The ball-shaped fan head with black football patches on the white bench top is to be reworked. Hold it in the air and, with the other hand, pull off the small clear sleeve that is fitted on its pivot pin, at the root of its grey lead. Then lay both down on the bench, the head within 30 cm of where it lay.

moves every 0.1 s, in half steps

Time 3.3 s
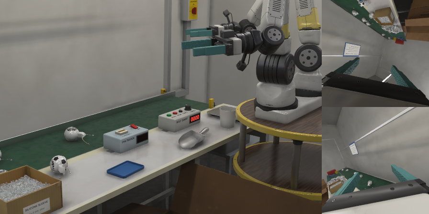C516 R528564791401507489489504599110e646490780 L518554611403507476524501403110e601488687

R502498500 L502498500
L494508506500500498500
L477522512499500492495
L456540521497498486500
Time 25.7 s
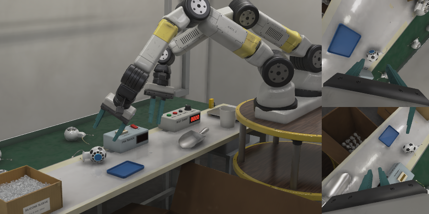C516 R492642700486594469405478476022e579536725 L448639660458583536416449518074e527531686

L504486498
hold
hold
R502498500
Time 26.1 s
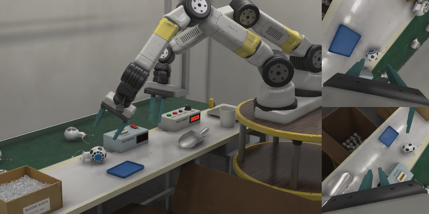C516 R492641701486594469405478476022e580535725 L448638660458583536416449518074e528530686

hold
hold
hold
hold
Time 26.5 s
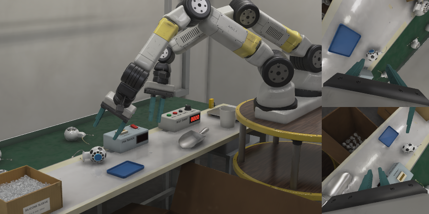C516 R492641701486594469405478476022e580535725 L448638660458583536416449518074e528530686

hold
hold
hold
hold
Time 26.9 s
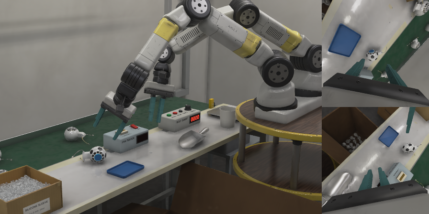C516 R492641701486594469405478476022e580535725 L448638660458583536416449518074e528530686

done
